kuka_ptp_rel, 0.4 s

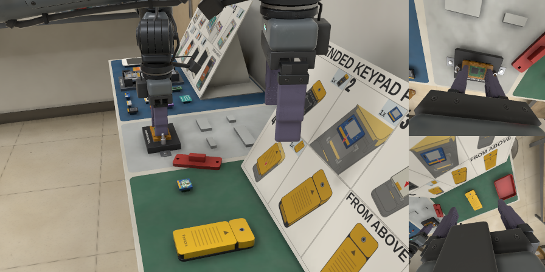R joints 0 0 -10 102 2 -102 8, 426 -181 249, 0 0 -100, 0 -100 0, 94. L joints -4 33 -48 89 -37 -55 -80, 214 194 40, -3 -1 -100, 26 -96 0, 39. Torso joints 757. Base. Camera 342 -659 475, -3 88 -48, 100 2 -2

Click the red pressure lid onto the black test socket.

L: PTP_REL {A1 -0.50, A2 0.44, A3 0.95, A4 1.73, A5 -1.65, A6 -0.90, A7 1.19}
L: GRIP(40.6)
